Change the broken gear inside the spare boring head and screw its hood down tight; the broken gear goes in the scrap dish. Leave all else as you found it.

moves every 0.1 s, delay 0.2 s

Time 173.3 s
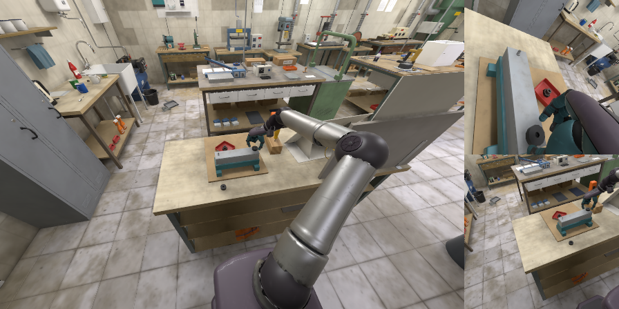C544 R531639408501600500407501536025t515519624i515575626m506543574r490540566l478539560e575564316

R501505497499450501500t500505500i500494500
R501504497499466500500
R501502497499479500500t500505500i500493500
Rt500504500i500493500
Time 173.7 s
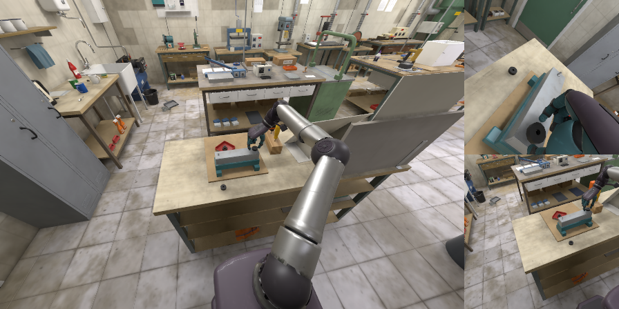C544 R531640408499600501405500470022t515521624i515572626m506543574r490540566l478539560e573581332

Rt500504500i500493500
Rt500499500i500493500
Rt500503499i500495498
Rt501509498i502490497m500500498r500500498l501500498
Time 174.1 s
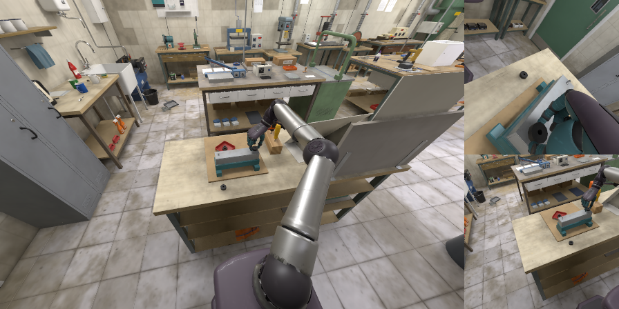C544 R532640408499600500409499458015t515524625i515566626m506543574r490540566l478539560e569585336

Rt501516496i502486495m500500497r500500497
R500499499500501500500i502485495l501501497
R500499499500504500500t501515496m500500497r500500497
R500499499500511500500m500500497r500500497l501500498
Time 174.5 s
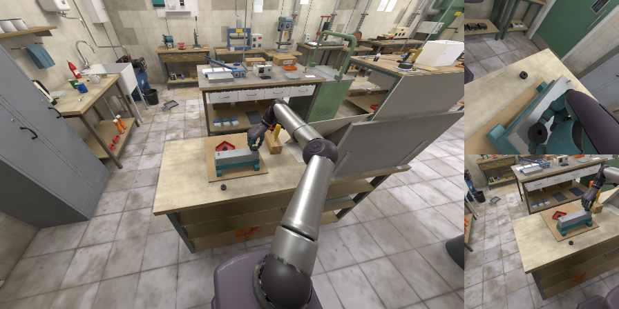C544 R531641408499600500409499458014t515525624i515565626m506543572r490540564l479539558e569585336

R500499499500520500500m500500497l500500498
R500499499500535500500m500500497r500500497l500500498e525479473
R500498499500551500500
R500498500500564500500m500500497r500501497l500501498
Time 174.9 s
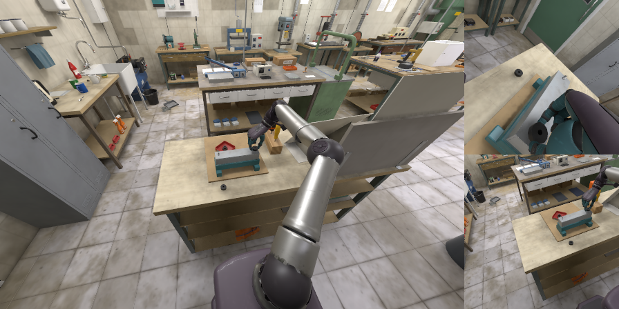C544 R531641408500600500404500470014t515525624i515564625m506544568r490540561l479540555e571583334

R500499499500571501500
R501499499501574501500m500500497r500501498l500501498
R501499499501575500500
R501500499501571500500
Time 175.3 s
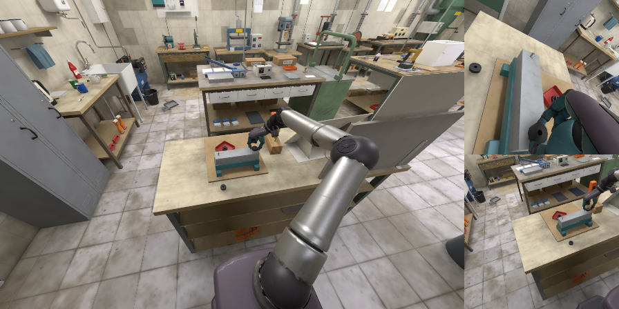C544 R531641408500600499407501538014t514525624i515564625m506544565r490541558l478541553e578570320

R501499499501563500500t503515497m500501499r500501499l500501499
R501499498501556500500
R501499498501551500500
R501499498501548500500t504515497r499502499e425481493
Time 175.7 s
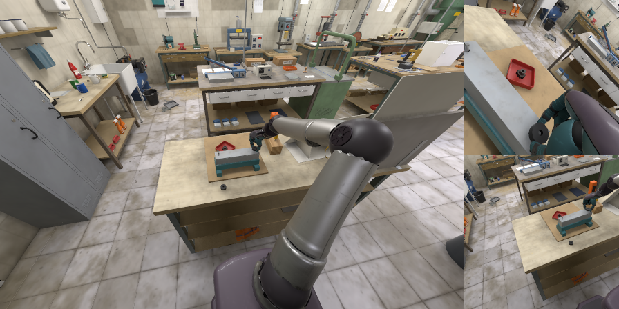C544 R531641409500600499459501591014t513525624i515564625m506544563r490541557l478542551e563550309

R501499498501547500500
R501499498501547500500
R501499498500551499500e431503503
R501499499500555499500
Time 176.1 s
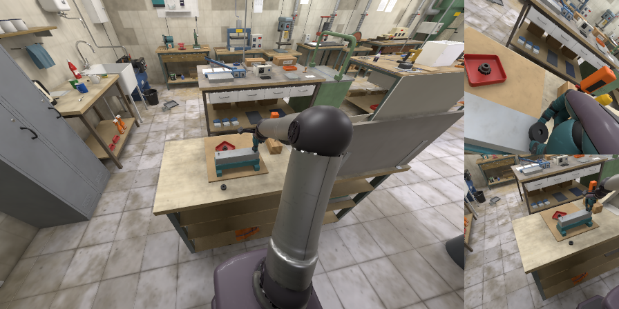C544 R532641408499600499512501599014t514526624i515565625m506545563r490543556l478542551e539542306

R501499499500561498500
R501499499500567498500
R501499499500572498500
R500499498499575498500
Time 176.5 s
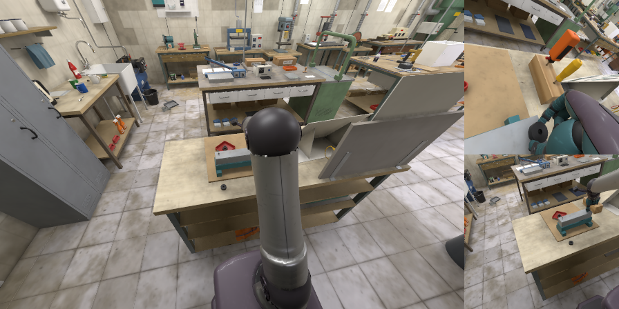C544 R532641408498600500567502574014t515526624i515566625m506545563r490543556l478542551e519544308

R500499498499575499500
R499499498499575499500
R499499498499567499500
R499499498498555499500
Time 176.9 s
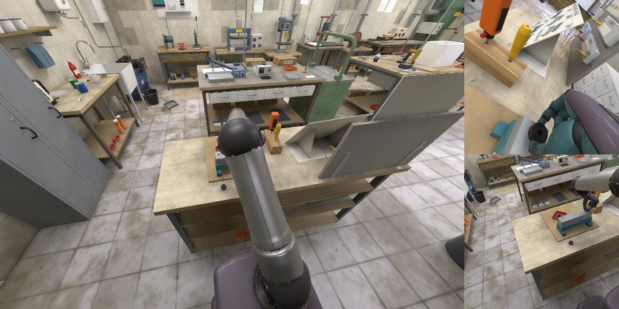C544 R533641408498600501600502501014t515526625i515565625m506545563r490543556l478542551e505556319

R499499498498539500500
R499499498499525500500t503514496i502486496
Rt502507499i501493499
R500499498500503500500t499500500i500501500
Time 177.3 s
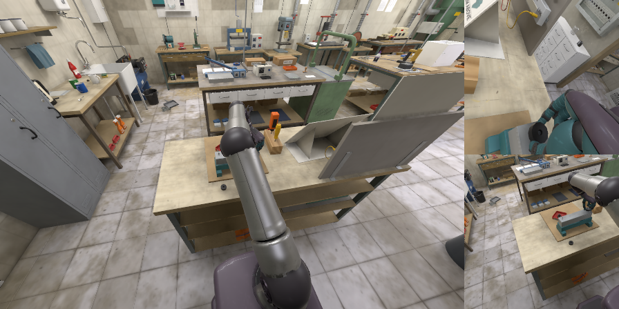C544 R533641408500600501583500445014t514526624i515565625m506545563r490543556l478542551e505571332

R500498499499491501500t499497500i500502500
R500497499500479501500t499495500i500504500
R500495499500463500500t500493500i500508500m500499503r500498502l500499502e494469474
R501494499501447500500t500495500m500500506r500499504l500499503
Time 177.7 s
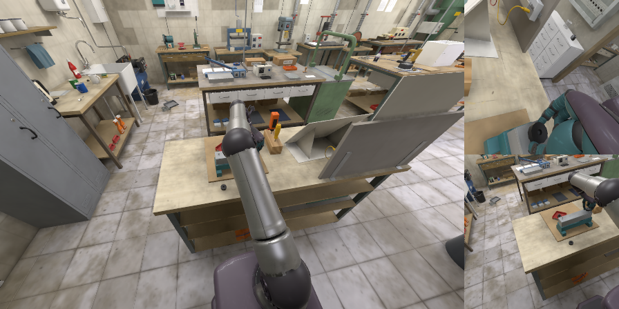C544 R532641408499600500582501443017t514524625i515568626m506545563r490543556l478542551e505573334

R501494499500435500500t501498500m500500506r500498507l501498505
R501494499500428499500i500501500m500500506l501499503
R499495499501426499500m500500505r500500504l501498504
R499496499501425499500m500499504r500500502
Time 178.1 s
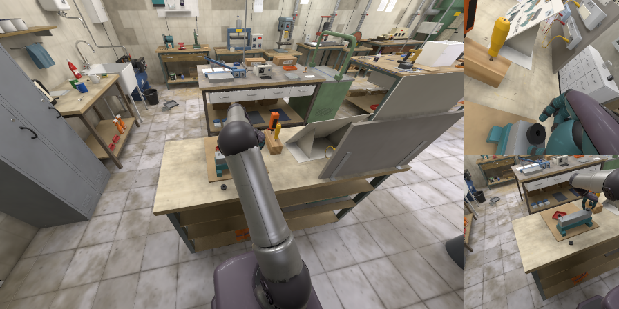C544 R533639408499600500600501497026t514519625i515575626m506544569r490541561l478540555e504561324

R499497499501427500500m500500503r500500502l501499503
R499497499501430500500r500500502
R500497499502436500500r500500502
R500497499502443500500r500499501l500500501
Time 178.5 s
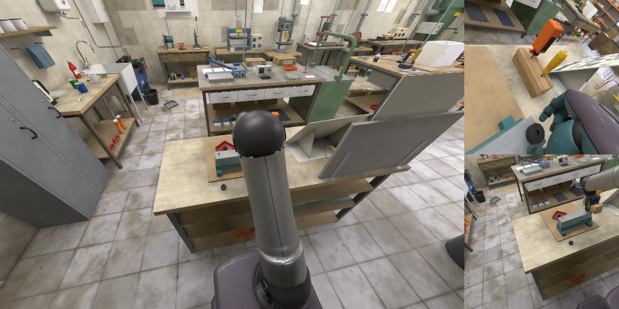C544 R532638408499600499570502571025t515519625i515575626m506543574r490541564l479539559e513547309

R501497499502449500500r500499501
R501498500502452500500
R502498500502452501500
R501498500501452501500e584519506
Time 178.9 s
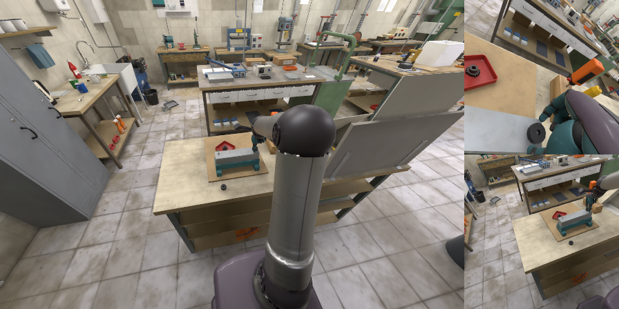C544 R532638408500600498514502599025t515519625i515575626m506544574r490540566l479539560e531542305

R501498500501450502500
R501497500501443502500
R502497500501435502500
R502498500501429502500
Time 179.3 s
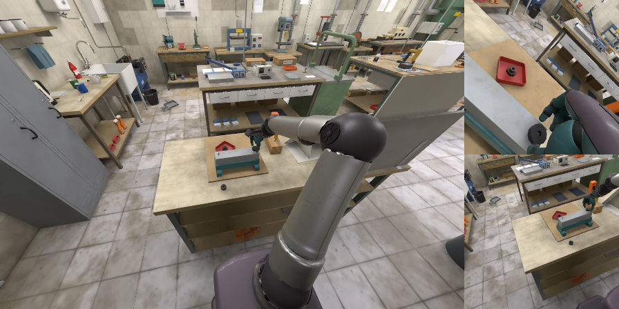C544 R531639408501600499461502592025t515519625i515575626m506544574r490540566l479539560e555546306

R503500499501426503500
R503502499500425503500
R502504498500426502500
R502505498500436501500
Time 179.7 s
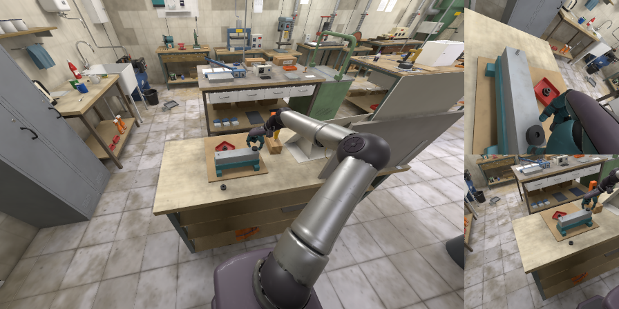C544 R531639408501600500407501538025t515519625i515575626m506544574r490540566l479539560e577564316

R501505497499449501500t500505500i500494500
R501504497499465500500t500506500
R501502497499478500500i500493500
Rt500505500i500493500
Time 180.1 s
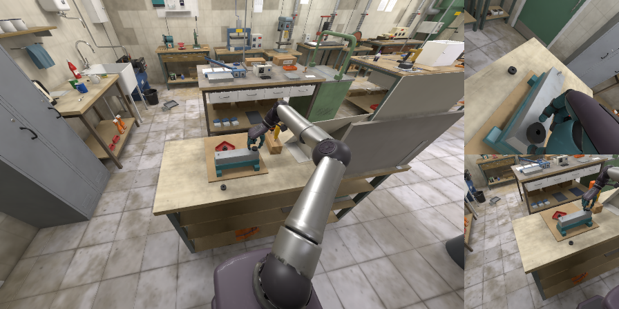C544 R531640408499600501404500470022t515521625i515572626m506544574r490540566l479539560e574582331

R500500498499495500500t500499500i500493500
Rt500503499i500496499
R500500499t500509498i501492498m500500499r500500499l500501499
Rt501515496i502488496m500500497r500500497l501500497
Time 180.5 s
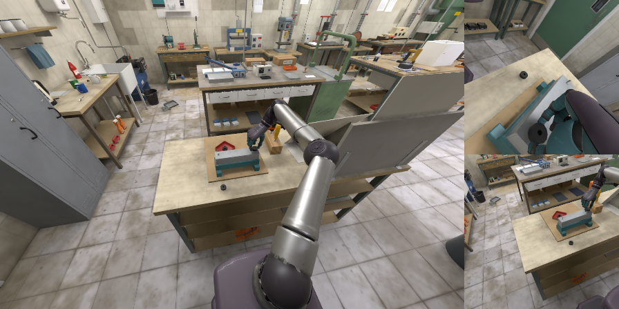C544 R531641408499600500410499457017t515523625i515567626m506544574r490540566l479539560e570586336

Rt501516496i502486495
R500499499500501500500t501516496i503485495m500500497r500500497l501501497
R500499499500504500500m500500497r500500497l501500497
R500499499500510500500m500500497
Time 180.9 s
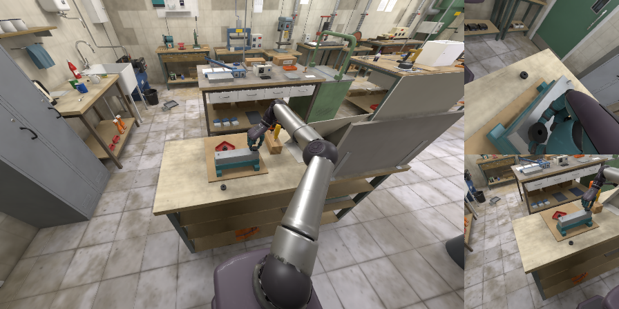C544 R532641408499600500410499457015t515525624i515566625m507544572r490540564l479539557e569586336

R500499499500519500500m500500497r500500497l500500498
R500499499500533500500
R500499499500550500500i501485496m500500497r500501497l500500498
R500499499500563500500
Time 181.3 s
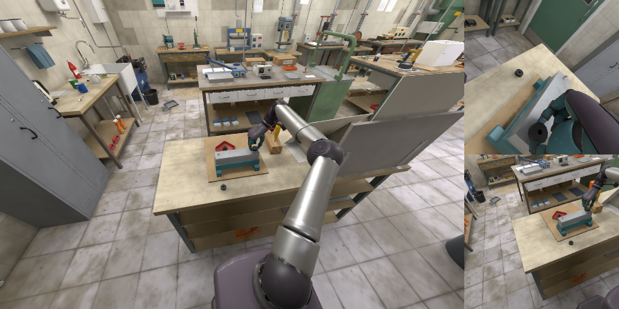C544 R532641408500600500405500469014t514525624i516566625m507544568r490540560l479539554e571584334

R500499499501571500500t503515496m500500497r500501498l500501498
R500499500501574501500
R500500499501575500500t504516497i502486496m500501498r500501498
R501500499501571501500
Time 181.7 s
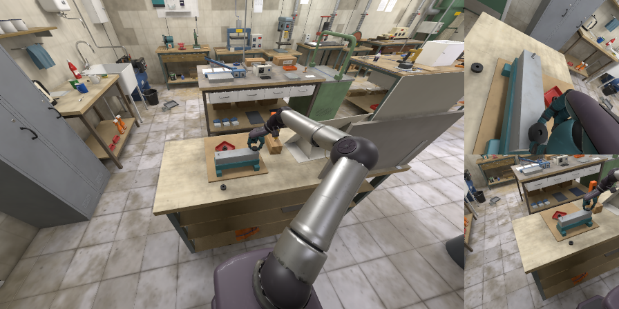C544 R531641408501600499407501536015t514525624i515565625m507544565r490541558l479540552e578571321

R501500499501564500500m500501499r500501499l500501499
R501500499501556500500
R501500499501551500500
R501499498501548500500r499501499e426480493
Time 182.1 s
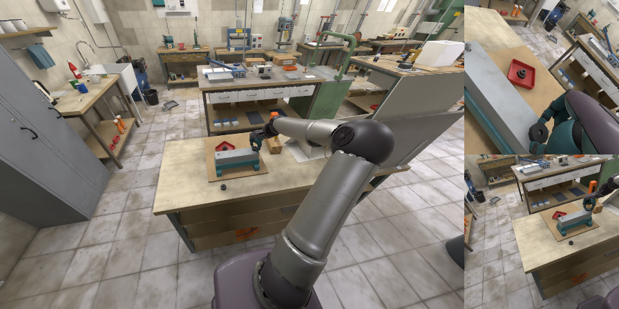C544 R531641409500600499458501591015t513525624i515565625m507545563r490542556l478541551e564551309

R501499498501547500500
R501500498500546499500
R501500498500550499500e430502503
R501499499500554499500
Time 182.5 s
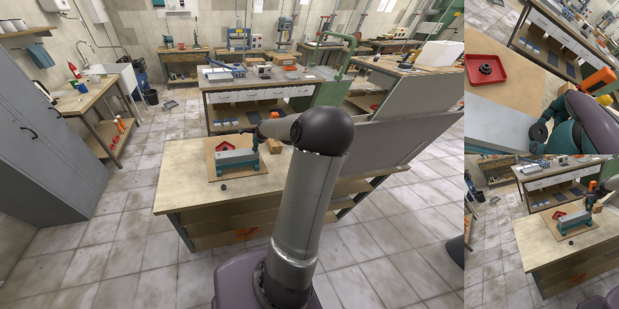C544 R532641408498600499511501599015t514526624i515566625m507545563r490543556l478541551e540543306

R501499499500561498500
R501499499500567498500
R500499499499572498500
R500499498499574498500
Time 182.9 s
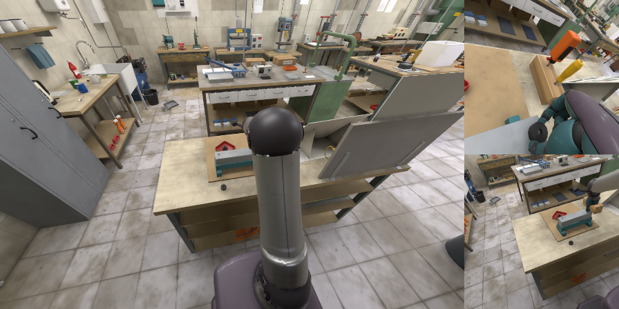C544 R532641408497600500566502575015t515526625i515566625m507545563r490543556l478541551e519544308

R500499498499575498500
R500500498499575499500e486555552
R499500498498568499500
R499500498498556500500
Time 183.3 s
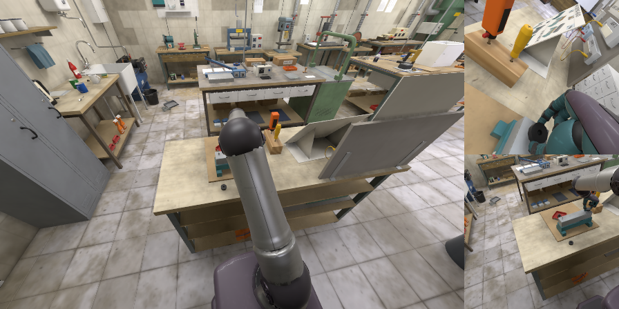C544 R533641408498600501600501503015t514525625i515565625m507545563r490543556l478541551e506556319

R499499498498541500500
R499499498499526500500t505516496
Rt503508498i501493498
R499500498499503500500t499500500i500499500
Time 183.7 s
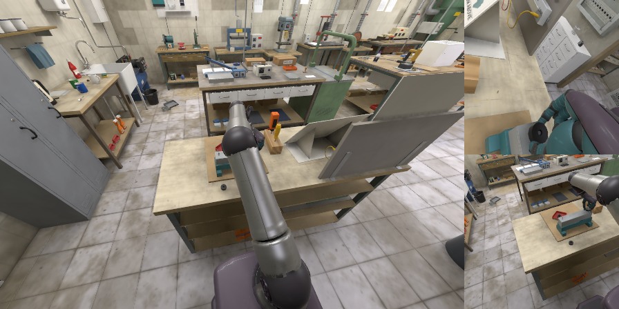C544 R533641408499600501584501445015t514525625i515565625m507545563r490543556l478541551e506571332

R500499499499492500500t499498500i500502500
R500497499500481500500t499496500i500504500
R500495499500465500500t500493500i500508500m500499503r500499502l500499501
R501494499501449500500i500508500m500499506r500498506l501497503
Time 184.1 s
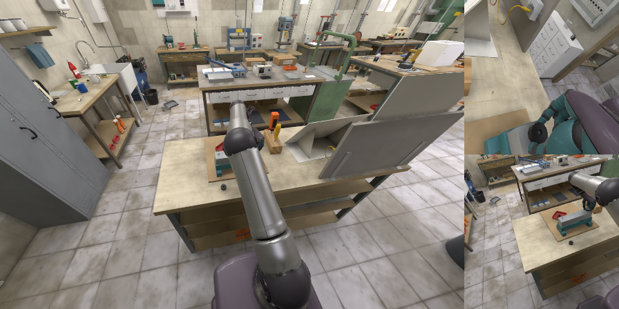C544 R532641408500600500582500443018t514523625i515568626m507545563r490543556l478541551e506573334

R501494499500436500500t501497500i500504500m500498507r500499504l501498505
R500495499500429500500t501500500m499499507r500499503
R499495499501425499500t501501500m499500505r500499505
R499496499501424499500l500501503
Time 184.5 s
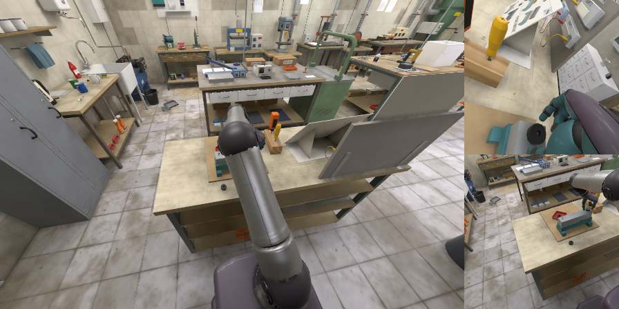C544 R533639408499600500600501495027t514518625i515575626m507543569r490541560l479539555e504562324

R499496499501426499500t500501500m500500502r500500504
R499497499501430500500l500500502
R500497499502435500500r500500501
R500497499502442500500l500500501
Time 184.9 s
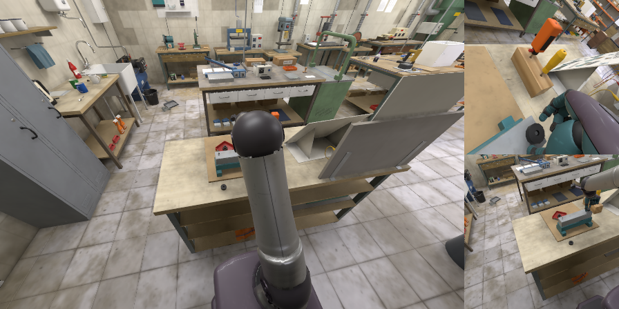C544 R532639408499600499571502570025t515519625i515575626m506543574r490540565l478540558e512547310

R501497499502448500500l501500501
R501497500502452500500e574502498
R501498500502453501500
R501497500501452501500
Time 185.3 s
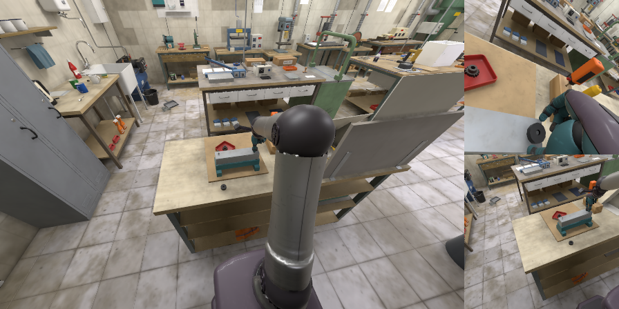C544 R532639408500600498515501599025t515519625i515575626m506543574r490540566l478540559e531542305

R501497500501451502500
R501497500501444502500
R501498500501436502500
R502499500501429502500
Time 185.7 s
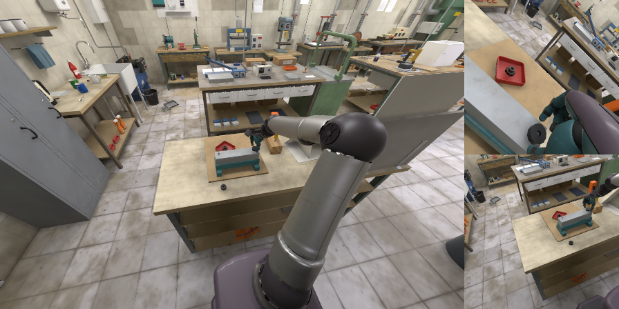C544 R531639408501600499462502593025t515519625i515575626m506543574r490540566l479540559e555546306

R503500499501426502500
R503502499501425502500
R502503498500426502500
R502504498499435502500
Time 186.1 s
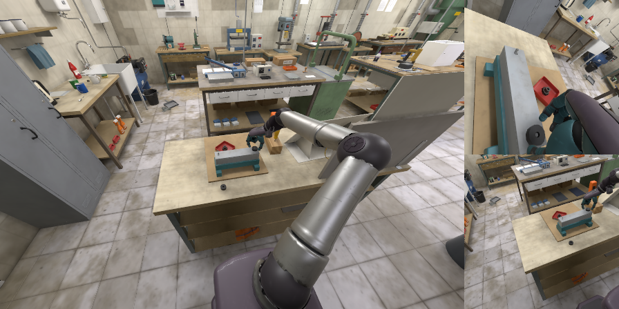C544 R531639408501600500408501540025t515519625i515575626m506543574r490540566l479540559e576564315

R501505497499447501500t500505500i500496500
R501504497499464501500t500506500i500494500
R501502497499477500500t500506500i500494500
R501501498499488500500t500502500i500494500
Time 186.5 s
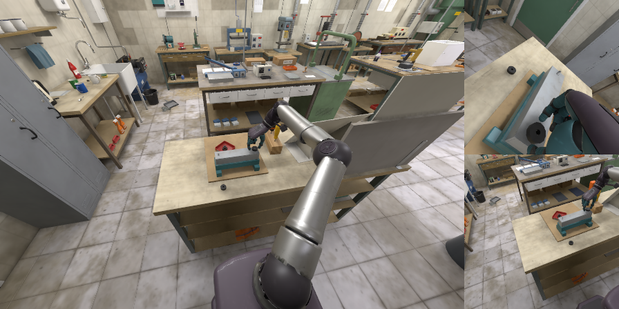C544 R531640408499600501404500471022t515521625i515573626m506543574r490540566l479540559e574582331

Rt500500499i500494500
Ri500494500
Rt500503499i500497499
Rt501510499i501493498m500501499r500500499
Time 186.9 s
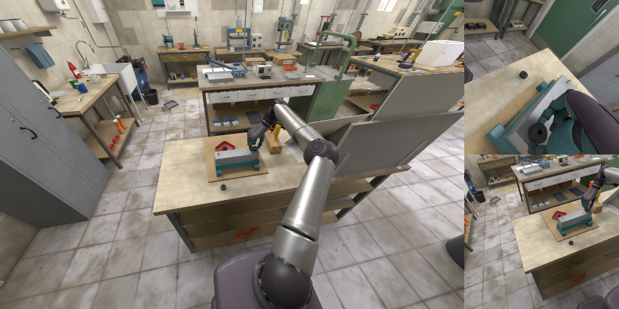C544 R531641408499600500409499458017t515523625i515567626m506543574r490540566l479540559e570586336

Rt501515497i501488496m500500497r500500497l500500497
Rt501516497i502486496
R500499499500503500500t501511498i501489497m500500497r500500497
R499499499500509500500t501507499i501494499m500500497r500500497l501501498
R500499499500519500500m500500497l501501498
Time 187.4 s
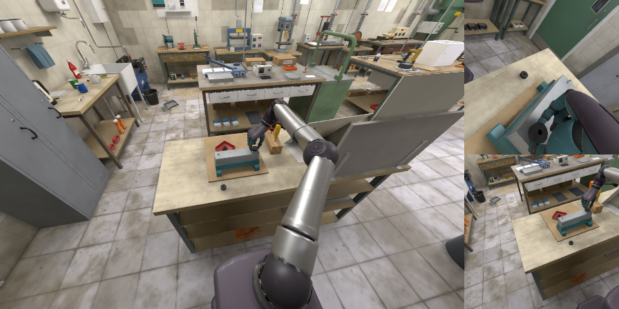C544 R532641408499600500410499457014t515525624i515566625m506543572r490540564l479540557e569586336

R500499499500532500500m500500497r500500497l500501498
R500499499500548500500m500500497r500501498l500500498e529469462
R500499499500562500500
R500499499500570500500i501492498m500501498r500501499l500500499
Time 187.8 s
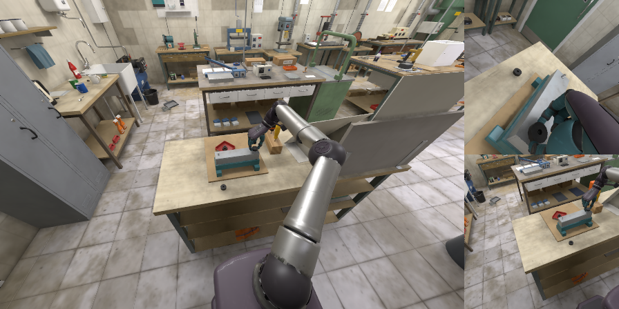C544 R532641408500600500404500474015t515525625i515567626m506543568r490540561l479541554e573583332

R500500499500574501500t501509498i501491497m500501498r500501498l500501499
R500500499500575501500t501511498i501489497m500501498l500501498
R500500499501572500500t501513497i501489497m500501498r500501498
R500500499501564500500t502514497i501488497
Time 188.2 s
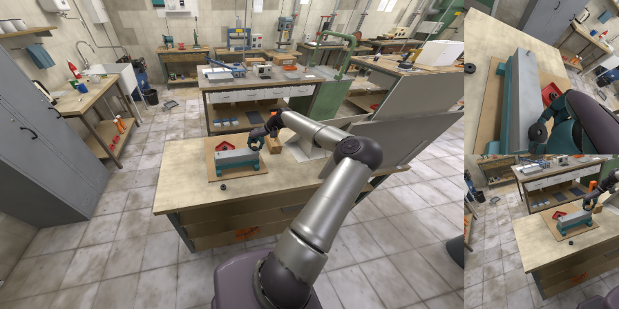C544 R531641408500600499410501544015t515525625i516566625m506544565r490541559l478541553e578567317

R501500499502557500500t503515496i502486496m500500499r500501499
R501499499501551500500r500501499
R501499499501548500500e423477492
R500499499501547500500e428486496
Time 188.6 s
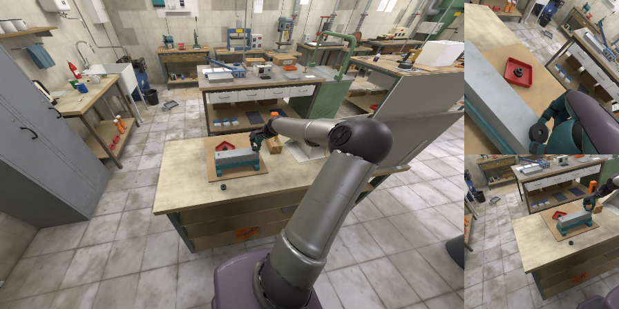C544 R532641409500600499464501593015t514525624i515566625m506545563r490542557l478542551e559548308

R500499499501546499500
R500499498500550499500
R500499499500554499500
R501499499500560498500
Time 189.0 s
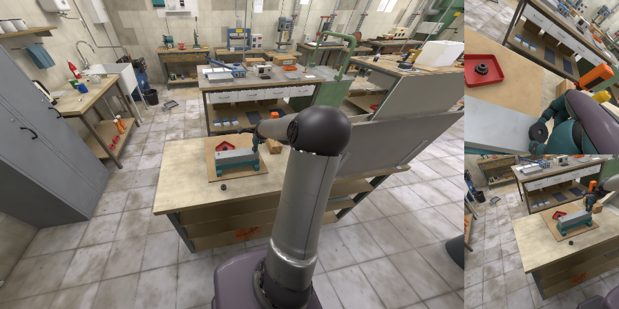C544 R532641409498600499516501599015t515526624i515566625m506545563r490542556l478542551e536542306

R501499499500566498500
R501499499499571498500
R500499498499574498500e461541540
R500499498499575498500
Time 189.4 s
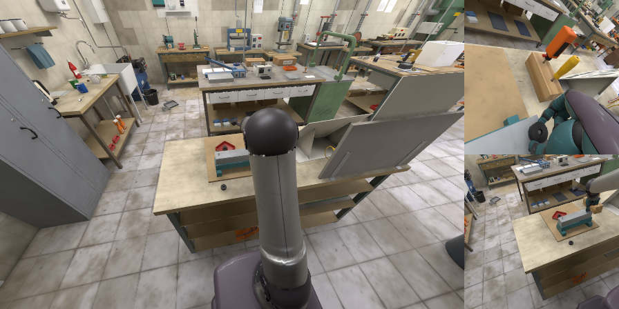C544 R532641408498600500571502570015t515526624i515566625m506545563r490542556l478542551e516546310

R499499498499575499500
R499499498499569499500
R499499498498558500500
R499499498498543500500
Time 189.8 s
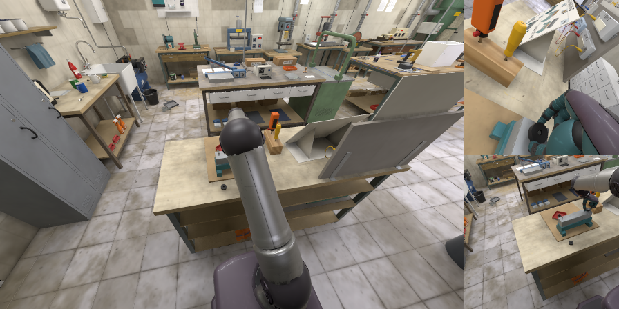C544 R533641408499600501600501495015t515525624i515565625m506545563r490542556l478542551e505559323

R499499498499528500500
R499499498499516500500
hold
Rt502511498i501491498r499501499
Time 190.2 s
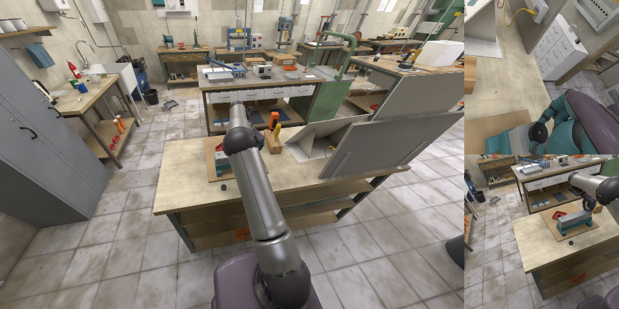C544 R533641408500600501582501443015t514525624i515565625m506545563r490542556l478542551e506572334

Rt501507499i500494499
Rm500500501r500500501
Rl501500501
Rt500505499i501494499l500500501
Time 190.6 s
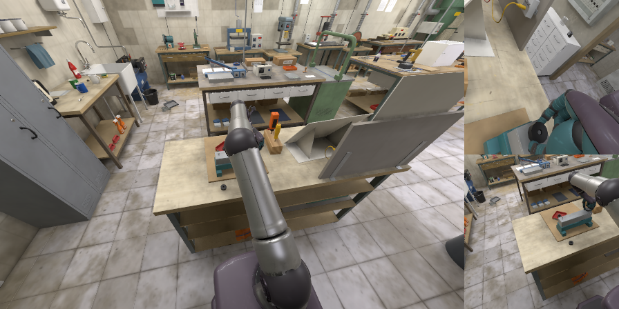C544 R532641408500600500578500438015t515525624i515566625m506545563r490543556l478542551e507574335

R500499499500498500500t500502500i500498500r500500499
R500499499500494500500t500499500i500501500m500500499l500500499
R501498499500486500500t500497500i500503500l500500499
R501496499500476500500t500495500i500505500
